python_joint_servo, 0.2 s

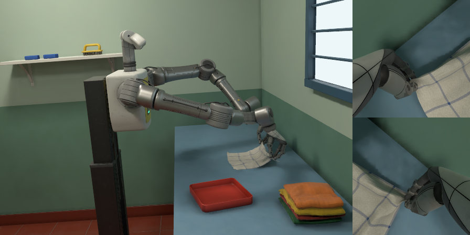R joints 70 22 -77 67 58 -66 62, 753 -22 861, -28 -1 -96, 96 5 -28, 0, tips 18 44 133, 25 59 135, 7 62 135, -11 55 131. L joints 89 41 -121 81 81 -34 67, 750 214 864, -28 0 -96, -96 2 28, 0, tips 18 -44 133, 24 -60 135, 6 -61 135, -11 -57 131. Torso joints 767. Base. Camera 312 -1725 1482, -2 98 -22, 100 1 -7
right.servo_j([1.229, 0.382, -1.352, 1.168, 1.012, -1.153, 1.080])
right.gripper.move(0.000)
right.move_thumb(0.018, 0.044, 0.133)
right.move_index(0.025, 0.059, 0.135)
right.move_middle(0.007, 0.062, 0.135)
right.move_ring(-0.011, 0.055, 0.131)
left.servo_j([1.557, 0.722, -2.104, 1.405, 1.411, -0.593, 1.176])
left.gripper.move(0.000)
left.move_thumb(0.018, -0.044, 0.133)
left.move_index(0.024, -0.060, 0.135)
left.move_middle(0.006, -0.061, 0.135)
left.move_ring(-0.011, -0.057, 0.131)
torso.move(0.767)
base.move(0.000, 0.000, 0.000)

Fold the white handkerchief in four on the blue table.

right.servo_j([1.232, 0.337, -1.354, 1.057, 1.020, -1.109, 1.026])
right.move_thumb(0.018, 0.053, 0.130)
right.move_index(0.024, 0.054, 0.133)
right.move_middle(0.007, 0.060, 0.134)
right.move_ring(-0.011, 0.055, 0.132)
left.servo_j([1.527, 0.682, -2.086, 1.315, 1.448, -0.588, 1.116])
left.move_thumb(0.018, -0.050, 0.131)
left.move_index(0.024, -0.057, 0.133)
left.move_middle(0.006, -0.059, 0.134)
